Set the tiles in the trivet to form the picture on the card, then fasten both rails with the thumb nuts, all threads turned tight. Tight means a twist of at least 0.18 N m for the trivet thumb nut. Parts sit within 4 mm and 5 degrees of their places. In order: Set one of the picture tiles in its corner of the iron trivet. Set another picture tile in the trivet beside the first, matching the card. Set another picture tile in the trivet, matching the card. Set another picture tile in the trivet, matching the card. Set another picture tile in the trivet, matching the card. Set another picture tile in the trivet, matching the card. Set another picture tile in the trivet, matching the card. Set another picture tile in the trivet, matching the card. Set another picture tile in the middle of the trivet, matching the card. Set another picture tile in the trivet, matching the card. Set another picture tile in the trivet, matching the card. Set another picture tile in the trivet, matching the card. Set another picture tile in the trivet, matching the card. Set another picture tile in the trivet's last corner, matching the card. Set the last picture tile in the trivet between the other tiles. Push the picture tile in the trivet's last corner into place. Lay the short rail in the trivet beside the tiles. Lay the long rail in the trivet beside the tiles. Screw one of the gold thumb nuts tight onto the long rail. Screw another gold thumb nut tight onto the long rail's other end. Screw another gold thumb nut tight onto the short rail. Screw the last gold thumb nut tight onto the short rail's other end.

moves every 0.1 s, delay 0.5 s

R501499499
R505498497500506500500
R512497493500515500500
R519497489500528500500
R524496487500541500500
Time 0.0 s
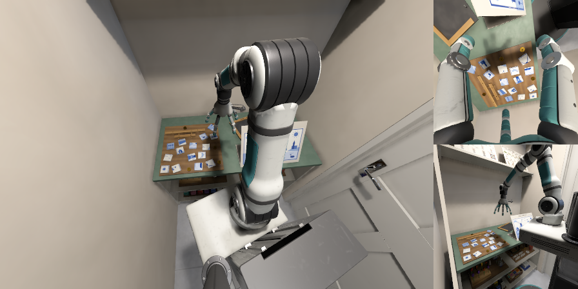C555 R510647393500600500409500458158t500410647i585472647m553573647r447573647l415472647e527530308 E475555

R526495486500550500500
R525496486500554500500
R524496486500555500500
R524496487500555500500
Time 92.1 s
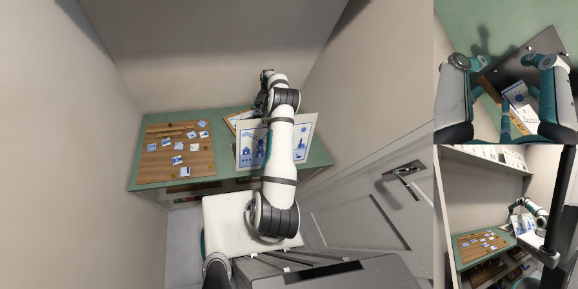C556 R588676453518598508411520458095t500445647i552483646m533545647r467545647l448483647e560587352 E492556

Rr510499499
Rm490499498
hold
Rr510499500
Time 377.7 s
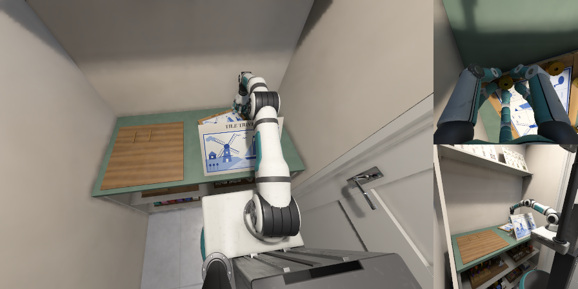C556 R544682450500600500440500420034t500475646i523492646m515520646r486520646l477492646e544586353 E492556

Rt500499500m497497500r503496500l500500499
Rt500502499i496501498m499499499r501499499l503501498
R500500499500508500500t500507496i489503495m495493495r505493495l510503495
R500500500500523500500t500512494i483505492m491488492r508488492l517505492
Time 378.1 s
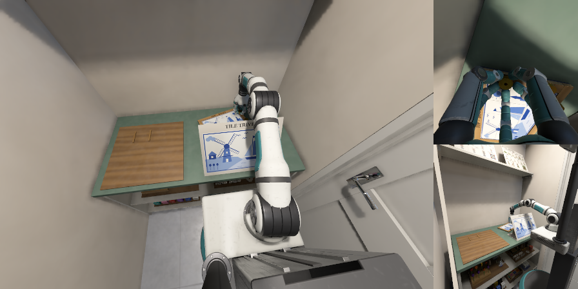C556 R544682450500600501474501403025t500480646i520494647m512517646r488516646l481494647e544586353 E492556

R500499500500537500500t500512494m491488492r508488492l516504492
R500499499500546500500t500509495i486504493m492490493r507490493l514502493
R501499499500550501500t500511495i484504492m490489492r508488492l516502492
R501499499500551501500t500512493i483505490m489487490r509487491l518503490
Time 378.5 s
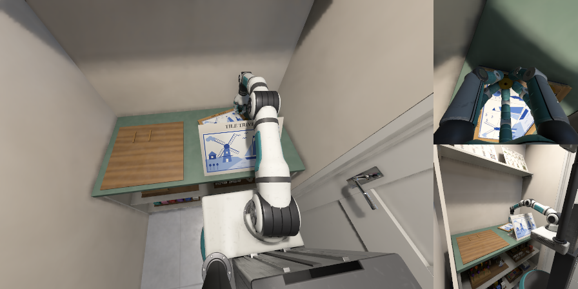C556 R544682450500600500470500405022t500481646i519494646m511515646r489515646l482495646e544586353 E492556

R500499499500551500500i482505490
R500499499500551500500l518502490
R500499499500552500500m489488491r509487491
R500499499500552500500
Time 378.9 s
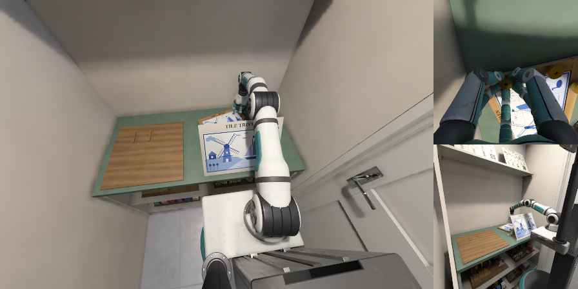C556 R544682450500600500419500442020t500482646i519494646m512514646r490514646l483496646e545586353 E492556

R500499499500551500500
R500499499500551500500
R500499499500551501500
R500499498501551501500
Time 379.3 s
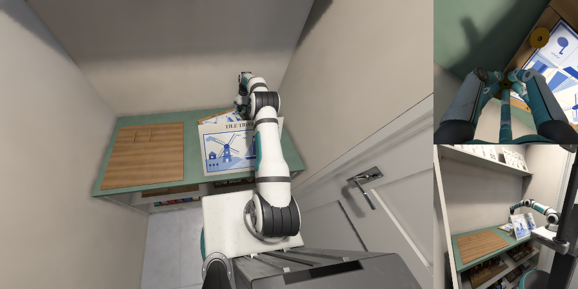C556 R544682450500600500401500516020t500482646i518495646m511514645r490514646l483495646e544586353 E492556

R500499498501551500500
R500499499500552500500
R500499499500552501500t500512494i483504491m489488491l519502490
R500499499500551501500
